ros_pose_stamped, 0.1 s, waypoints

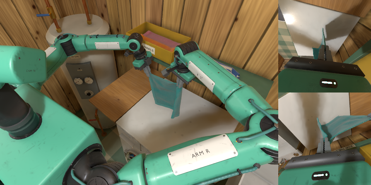R 604 -226 338, 15 3 -99, 34 94 8, 3. L 643 -27 282, 10 -34 -93, 98 -10 14, 3. Base. Camera 52 -377 899, 54 39 -75, 56 -83 -3
right_pose: {position: {x: 0.6035, y: -0.2261, z: 0.3380}, orientation: {x: 0.173, y: 0.982, z: 0.027, w: 0.071}}
right_gripper: {position: 0.0026}
left_pose: {position: {x: 0.6428, y: -0.0267, z: 0.2816}, orientation: {x: 0.736, y: 0.652, z: -0.074, w: 0.164}}
left_gripper: {position: 0.0031}
base: {forward: 0.0000, left: 0.0000, turn_left: 0.000}

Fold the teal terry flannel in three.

right_pose: {position: {x: 0.6113, y: -0.2270, z: 0.3322}, orientation: {x: 0.066, y: 0.994, z: 0.021, w: 0.080}}
right_gripper: {position: 0.0000}
left_pose: {position: {x: 0.6466, y: -0.0179, z: 0.2984}, orientation: {x: 0.741, y: 0.657, z: -0.032, w: 0.137}}
left_gripper: {position: 0.0049}
base: {forward: 0.0001, left: 0.0002, turn_left: 0.000}
